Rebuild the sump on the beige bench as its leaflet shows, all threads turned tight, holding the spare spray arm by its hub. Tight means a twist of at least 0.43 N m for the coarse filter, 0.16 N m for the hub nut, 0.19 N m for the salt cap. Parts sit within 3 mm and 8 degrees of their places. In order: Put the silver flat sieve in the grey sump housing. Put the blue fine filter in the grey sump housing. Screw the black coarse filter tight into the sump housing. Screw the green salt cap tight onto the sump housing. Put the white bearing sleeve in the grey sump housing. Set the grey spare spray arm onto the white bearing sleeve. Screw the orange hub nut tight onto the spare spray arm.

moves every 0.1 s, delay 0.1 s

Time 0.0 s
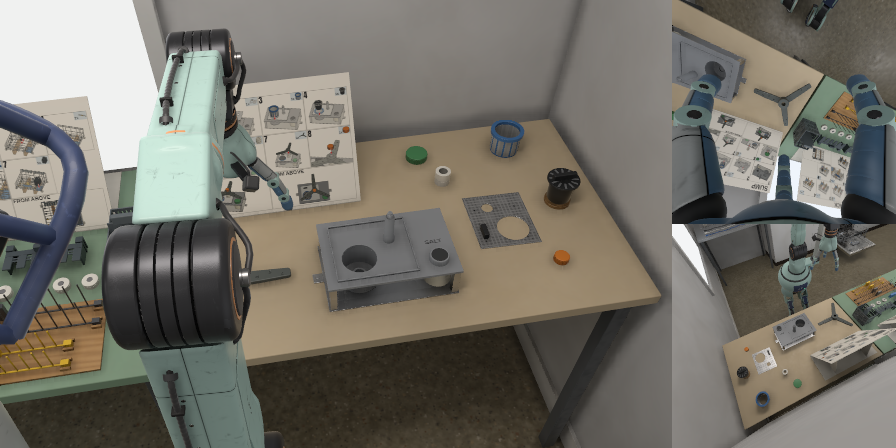C548 R458671411500600501400500493142t500418647i571541647m429541647e465605324

hold
B500499500
B501497500
B502495501
B504492501
B505488501
B506486502
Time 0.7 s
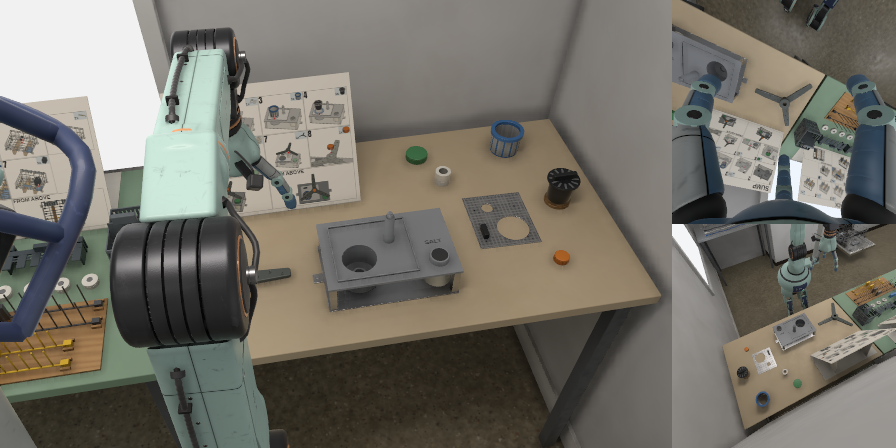C548 R460671412501600501400501493142t500418647i571541647m429541647e469605326

B507483502
B508481502
B509479503
B510476503
B510474503
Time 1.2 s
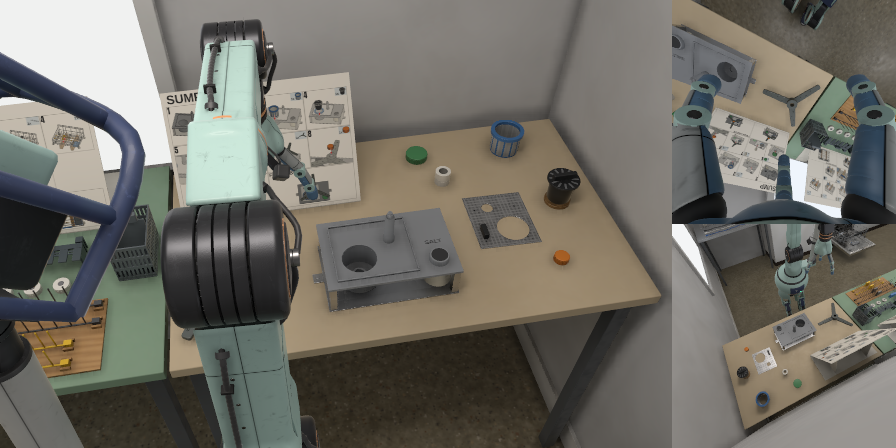C548 R469671417501600501400501492142t500418647i571541647m429541647e479605331

B511472504
B512470504
B513469504
B514467504
B514466504
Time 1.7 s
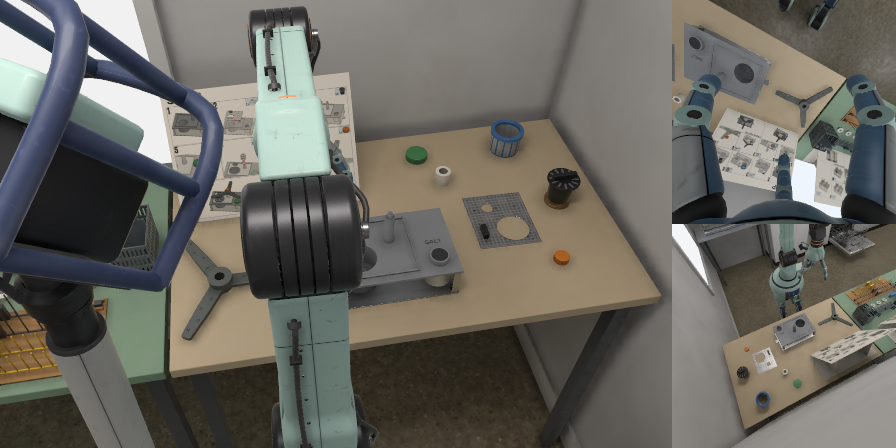C548 R484671425500600501400501491142t500418647i571541647m429541647e496605340

B515465504
B515463505
B515463505
B516461505
B516461504
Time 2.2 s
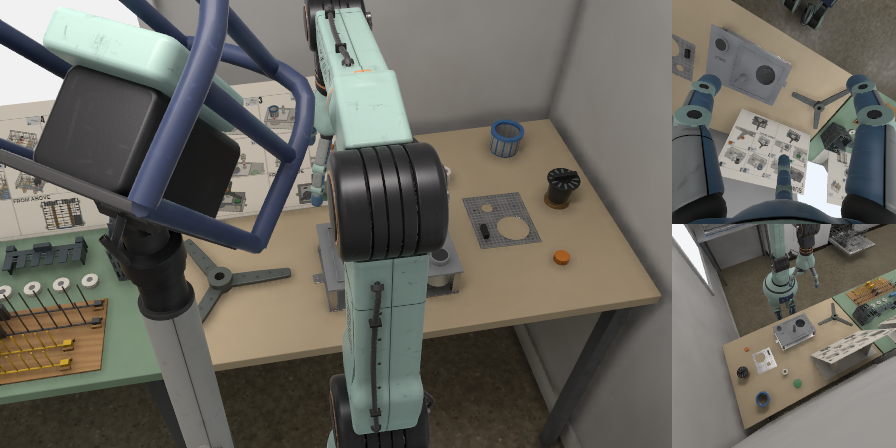C548 R500671434501600501401501489142t500418647i571541647m429541647e511605348

B517461505
B517461505
B516461505
B515462505
B515462505
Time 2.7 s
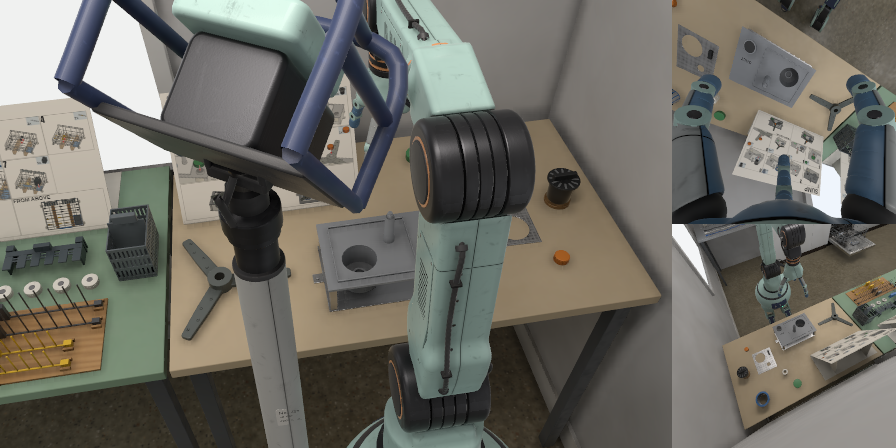C548 R520671447500600501401500487142t500418647i571541647m429541647e535605362

B516462504
B515464504
B515465504
B514466504
B513468504
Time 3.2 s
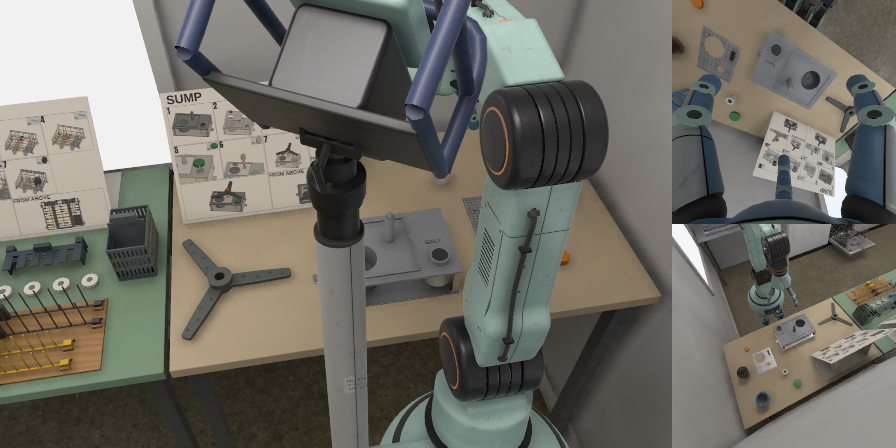C548 R538671457500600501401501485142t500418647i571541647m429541647e554605373

B513470504
B512471504
B511473504
B510476503
B509478502
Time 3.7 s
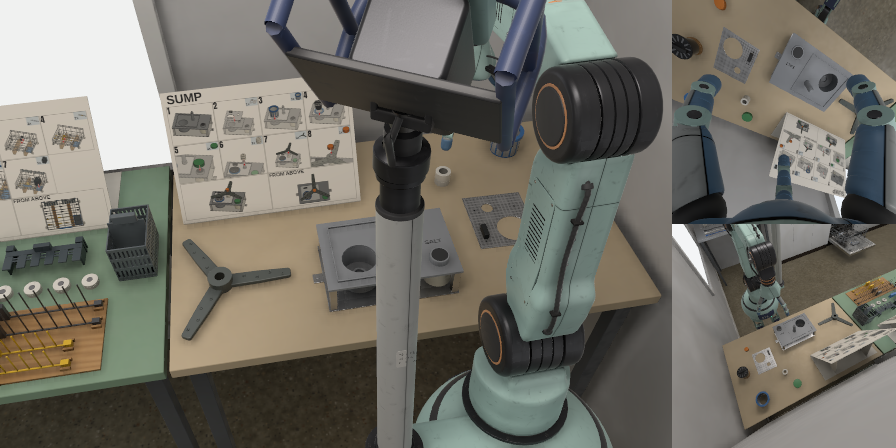C548 R552671466500600501401500484142t500418647i571541647m429541647e569605382

B508480502
B508482503
B507484502
B505487501
B504490501
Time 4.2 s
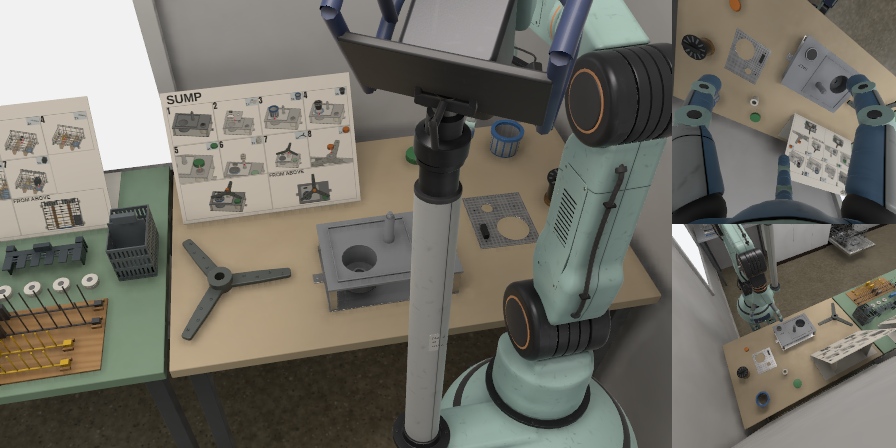C548 R560671472500600501401500483142t500418647i571541647m429541647e577605387

B503493501
B502496501
hold
hold
hold
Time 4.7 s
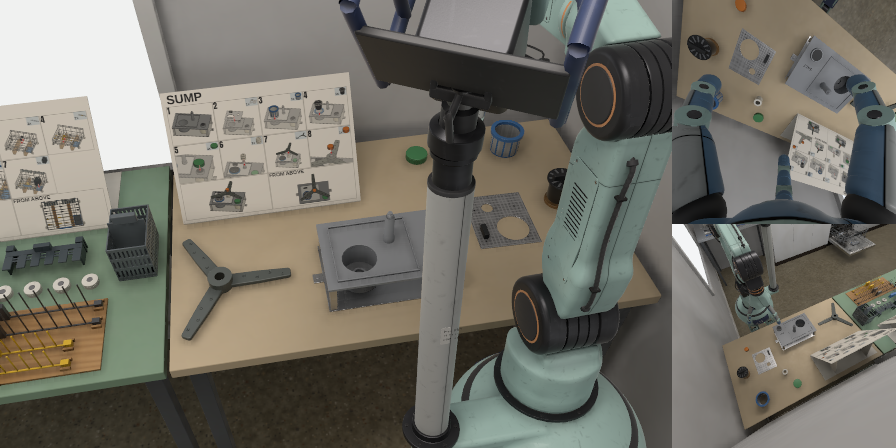C548 R562671474500600501401500483142t500418647i571541647m429541647e579605388

hold
hold
R501497501t500512500i490494500m510494500
R503495502
R508499505t500511500i491495500m509495500
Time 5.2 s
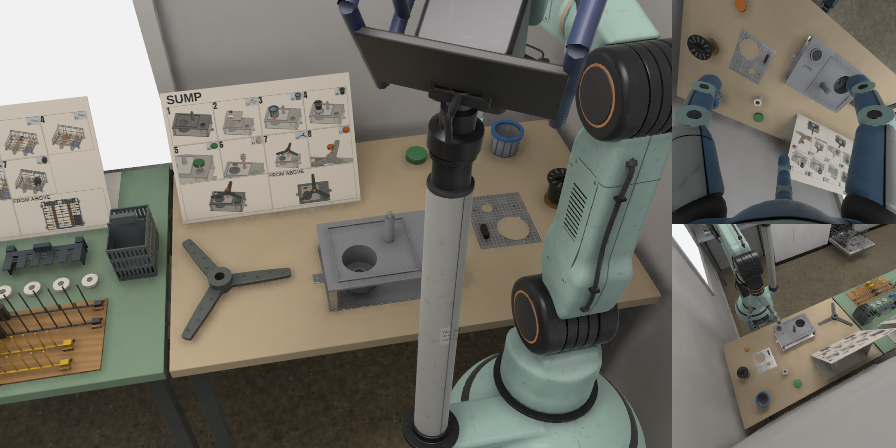C548 R562670474500600501401500483142t500420647i569540647m431540647e579605388

R513506508t500507499i491495499m509495499
R515516510t500506500i491495500m509495500
R515525509t500505500i491495500m509495500
R513532507500501500500t500506500i490494500m510494500
R511534506t500507500i490494500m510494500
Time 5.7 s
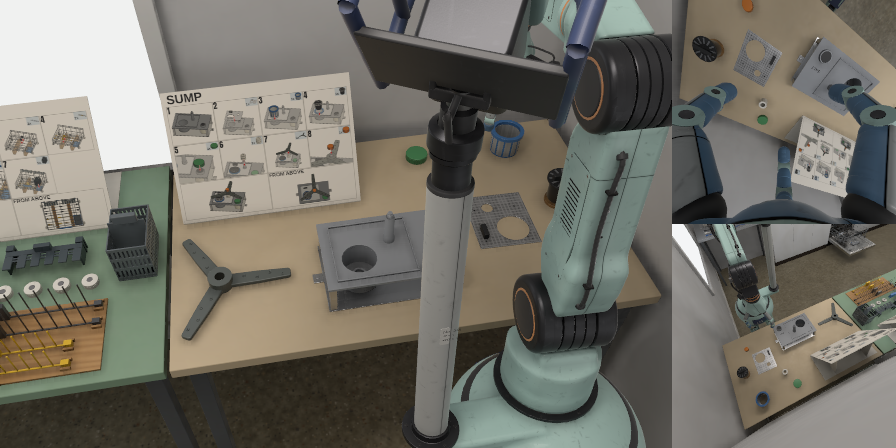C548 R569676478500600500401500483109t500435647i553531647m447531647e578606392

R509535506t500508500i490494500m510494500
R507536505t500508500i490494500m510494500
R506537503t500508500i490494500m510494500
R506537503500501500500t500508500i490494500m510494500
R505537503t500508500i489494500m511494500
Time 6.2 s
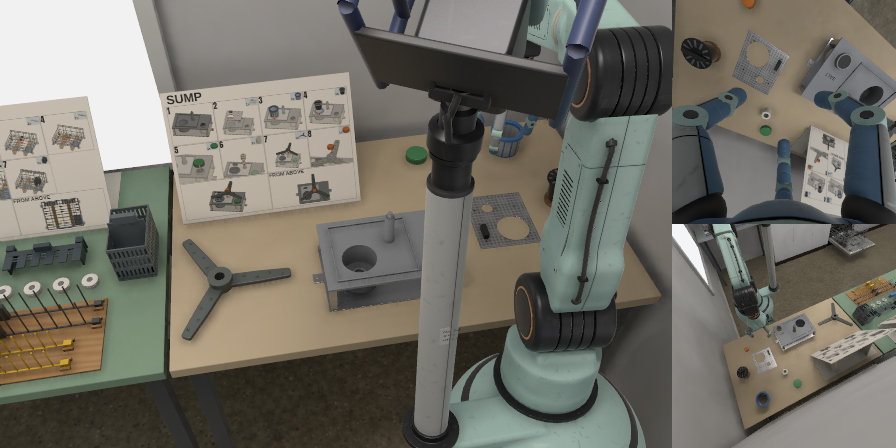C548 R574699481500600500401500484077t500448647i538521647m462521647e577607400

R503537502501501500500t500511500i489494500m511494500
R503538501t500512500i489494500m511494500
R503536502t500512500i490495500m510495500
R503537502500501499500t500512500i495497500m505497500
R502537501t500513500i496498500m504498500
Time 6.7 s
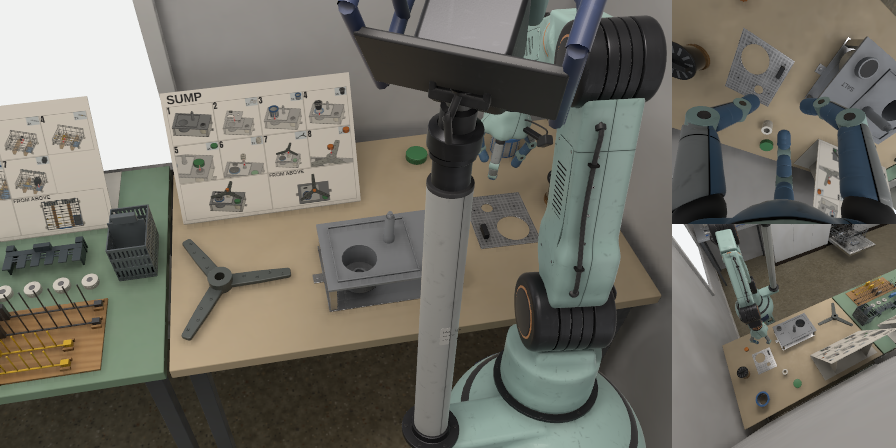C548 R576719482500600500401500485044t500464647i523513647m477513647e577610411

R502538500t500503499i495497498m505497498
R502537500t500512496i483490492m517490492
R501536501t500504499i496497498m504497498
R501538501500501500500t500514496i488493494m512493494
R501537500t500499502i509505504m491505504
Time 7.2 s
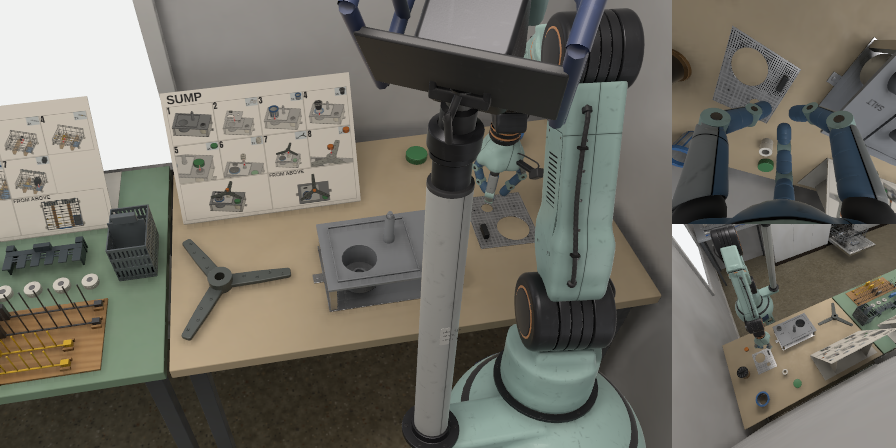C548 R577740483500600500401500486017t500477645i512507643m488507643e577616425

R501534500t500498502
R500529500
R500523500
R500515500
R500509500
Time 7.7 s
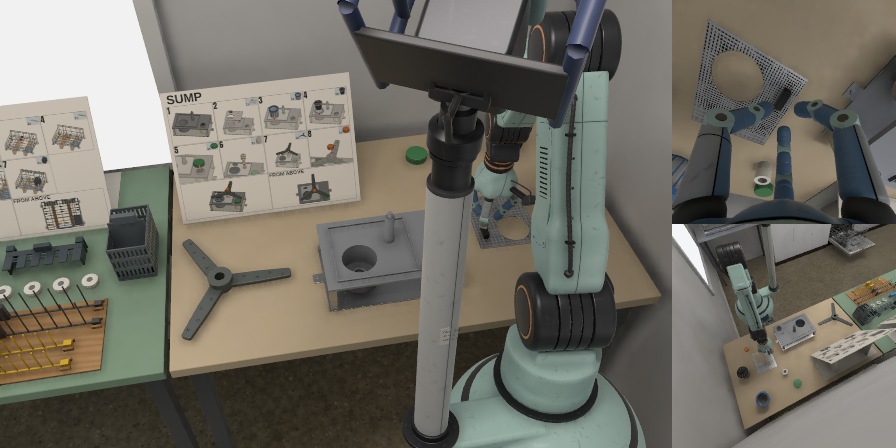C548 R577756483500600499401500486030t500477647i520511646m480511646e577622435

hold
hold
hold
hold
hold
R499505499
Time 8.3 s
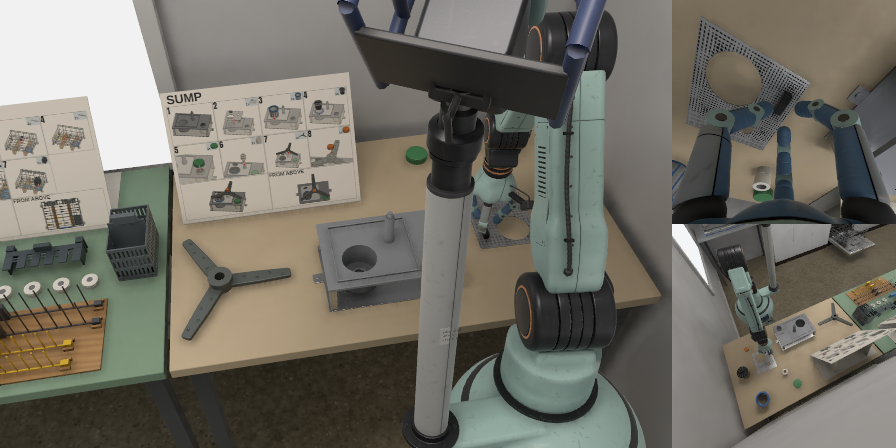C548 R577758483500600500401500486030t500477647i520511646m480511646e577622436

R498509499
R499513499
R499514500t500505500i496498500m504498500
R500511499
R500506500t500505500i496498500m504498500
